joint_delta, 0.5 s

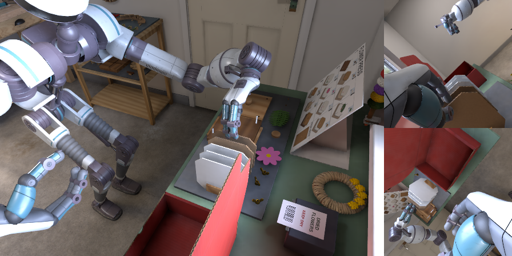R joints 97 90 -49 96 -26 83 -84, 610 -438 341, 0 98 20, 17 20 -97, 46, tips 21 25 153, 30 91 155, 6 91 154. L joints 91 19 -28 88 89 -81 -52, 822 -19 163, 18 -43 -89, 9 90 -42, 12, tips 24 -59 149, 30 -91 155, 6 -91 154. Torso joints 278. Base. Camera 1015 -611 740, -38 64 -67, 89 45 -7

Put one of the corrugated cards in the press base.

Rt500500500i500500500m500499500 L488501499499497505489497t501494496i500503500m500503500 B500500500
